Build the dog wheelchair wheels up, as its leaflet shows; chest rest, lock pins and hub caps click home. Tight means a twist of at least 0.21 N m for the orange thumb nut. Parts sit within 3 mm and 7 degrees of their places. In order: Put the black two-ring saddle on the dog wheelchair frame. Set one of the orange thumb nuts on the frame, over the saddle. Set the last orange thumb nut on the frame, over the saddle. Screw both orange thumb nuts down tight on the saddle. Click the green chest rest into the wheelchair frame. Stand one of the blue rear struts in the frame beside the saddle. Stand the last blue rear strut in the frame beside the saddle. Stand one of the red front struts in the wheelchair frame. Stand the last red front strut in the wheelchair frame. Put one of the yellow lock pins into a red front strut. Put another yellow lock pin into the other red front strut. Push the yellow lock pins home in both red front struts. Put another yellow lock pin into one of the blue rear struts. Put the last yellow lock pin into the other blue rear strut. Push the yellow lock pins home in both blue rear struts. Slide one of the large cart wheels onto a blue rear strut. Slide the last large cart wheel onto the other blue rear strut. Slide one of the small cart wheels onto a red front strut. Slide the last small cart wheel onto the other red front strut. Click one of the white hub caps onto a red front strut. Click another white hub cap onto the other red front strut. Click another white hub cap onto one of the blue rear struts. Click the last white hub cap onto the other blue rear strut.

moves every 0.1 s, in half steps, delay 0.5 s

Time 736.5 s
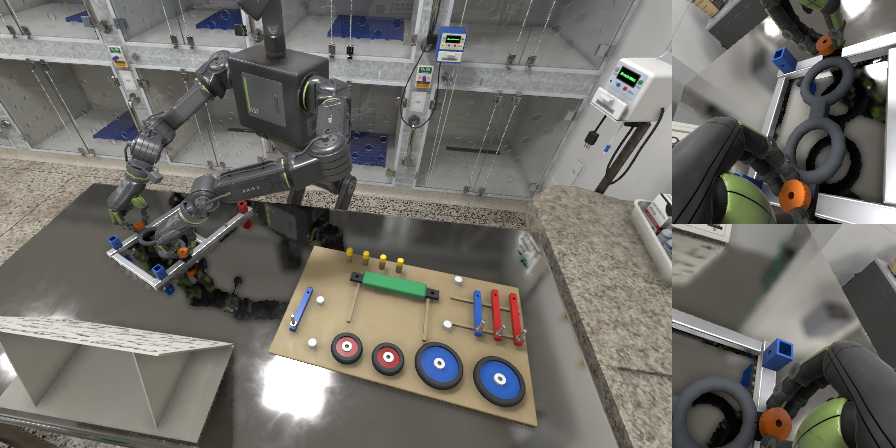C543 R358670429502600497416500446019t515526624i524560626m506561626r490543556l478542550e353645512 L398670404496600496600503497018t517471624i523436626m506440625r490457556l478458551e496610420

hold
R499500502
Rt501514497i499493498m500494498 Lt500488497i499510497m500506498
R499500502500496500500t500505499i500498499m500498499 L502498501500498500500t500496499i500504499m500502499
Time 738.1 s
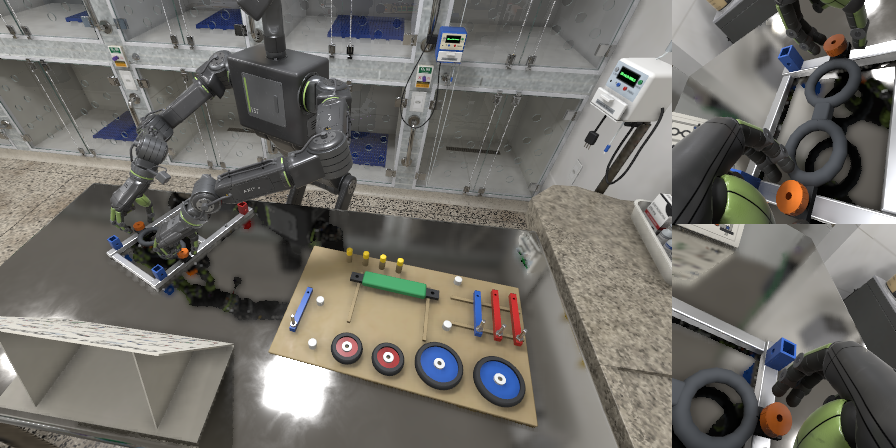C543 R359670430496600498435496424043t515517624i524575626m506575626r490541562l478540555e345643519 L398670404496600499597504525042t515481624i523424625m506425625r490460562l478460555e497602420

R499496502498414499500e484472505 L498498504498414499500e427504510
R497496501499414497500l500500501 L501498503500410500500l500500501
R498496499499414497500 L502498501501410498500
R503496499498412499500 L501500503501412498500e410512526
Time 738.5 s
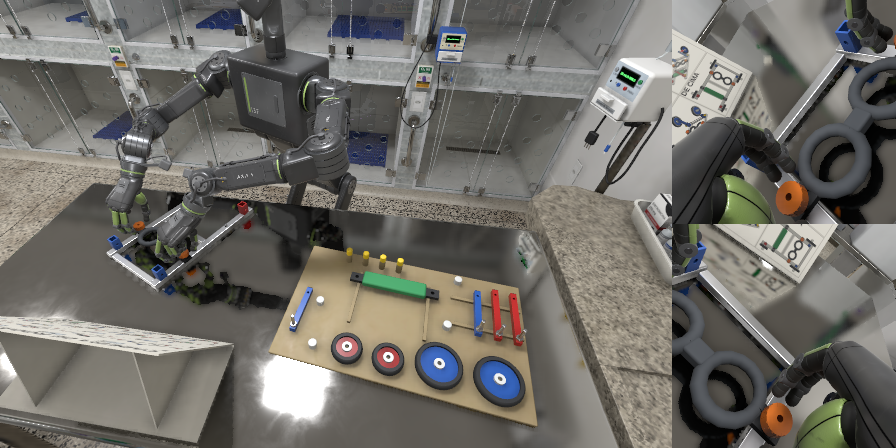C543 R359671430499600497479497402042t515518624i524575626m507575625r490540565l478540557e340640527 L398670404497600498573504568042t515482624i524425625m506425625r490460565l478460558e492606420

R504496500498430499500 L503498504499432497500
R504494500498466499500 L503498504499468497500
L504500505501492498500
hold
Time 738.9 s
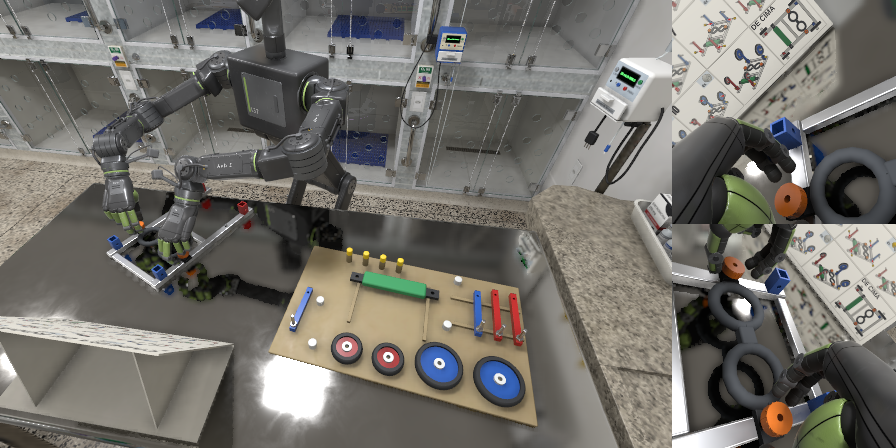C543 R359671430502600497542497409042t515518624i524575626m507575625r490541566l479540559e338635525 L398670404498600496516504599042t515482624i524425625m506425625r490460566l479461559e476608422

Lt501500500
hold
hold
L501500498
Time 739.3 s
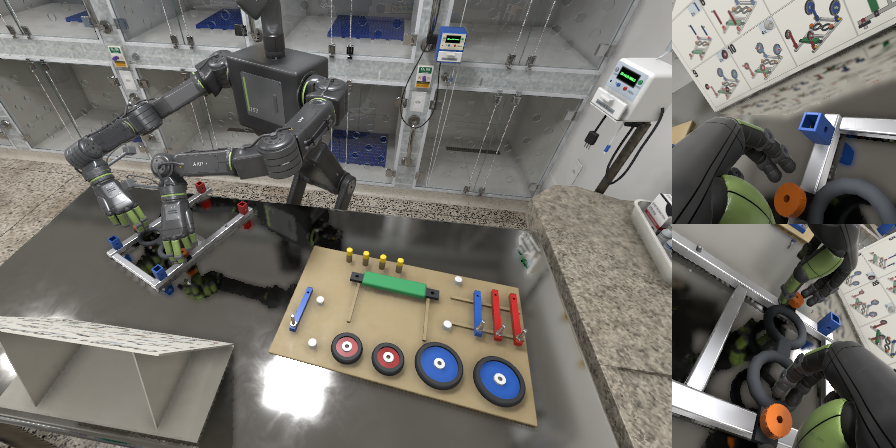C543 R359670430504600497574495433042t515518624i524575626m507575625r490541566l478540559e341634519 L398670404501600495477505597041t514481624i524425625m506425625r490460566l479461559e468608425

R502498501
L502502501
hold
hold
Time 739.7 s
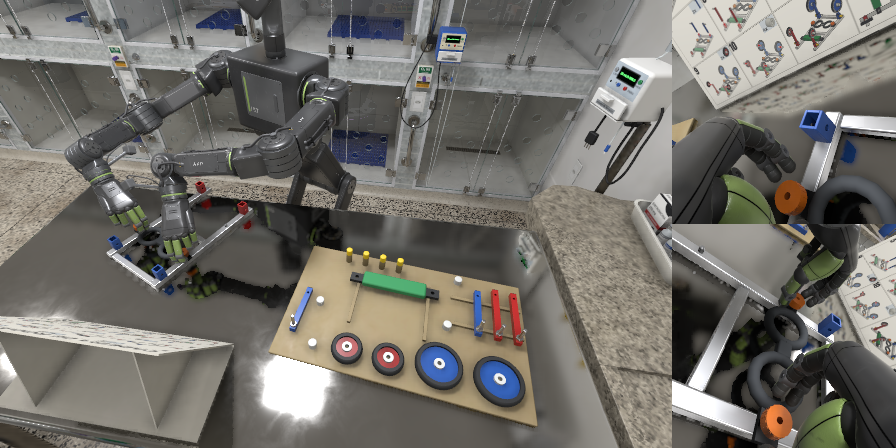C543 R359670430504600497574495433042t515518624i524575626m507575625r490541566l478540559e341634519 L398670404501600496477504597041t515481624i524425625m506425625r490460566l479461559e468609425

Lt502499501
Rt500506500i500493500m500494500 Lt501494500i500506500m500505500
R500496500t500512500i500487500m500488500 L504498500t501488500i500512500m500512500
R499494497501502503500t500509500i500494500m500492500 L507498499t501487500i500511500m501512500
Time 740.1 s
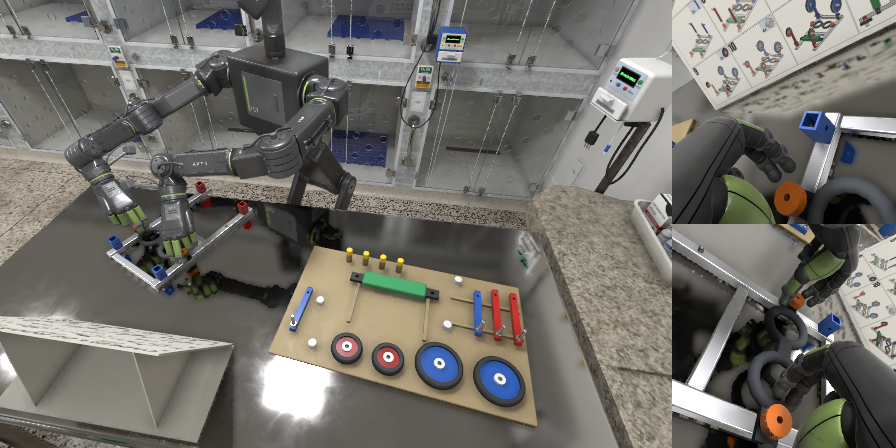C543 R359670430504600497574495433042t515518624i524575626m507575625r490541566l478540559e341633519 L398670404501600496478504597042t514482624i524425625m506425625r490460566l479461559e468609425

R501494498501504503500t500505499i500497499m500498499r500500499 L507498499498502499500t501495499i500501499m500501499
Rt501508497i499495498m499497498r500500497l501500498 Lt501491497i499502499m500502498r500500497l500500498
R504496502498502499500t501509497i499493498 L504496502500504500500t501484495i499506498m500505497
R504496502498504499500t501505499i499495499r500500497l501500497 Lm500506498r500500497l501500497
